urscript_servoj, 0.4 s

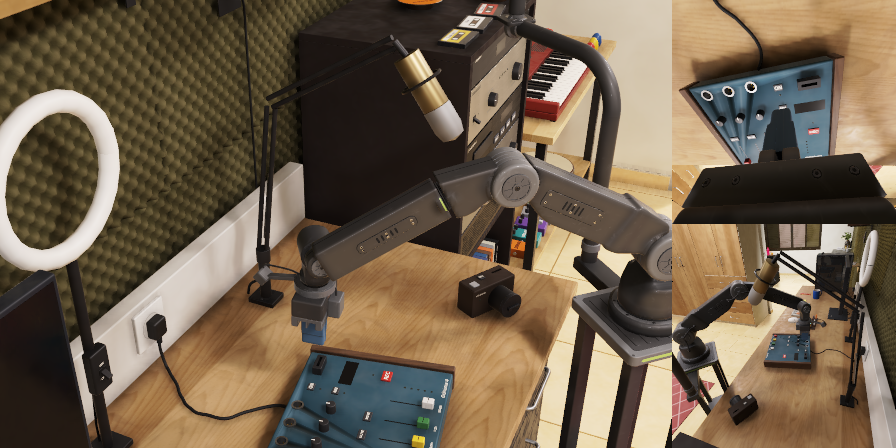R joints 9 55 62 -2 60 26, 568 -148 905, 3 -3 -100, -56 -83 1, 0. Camera 903 996 1817, -27 -82 -50, -95 32 -2
servoj([0.1643, 0.9664, 1.0814, -0.0314, 1.0554, 0.4460])
rq_move(255)

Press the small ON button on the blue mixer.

servoj([0.1674, 1.1857, 0.8741, -0.0032, 1.0795, 0.4207])
rq_move(254)
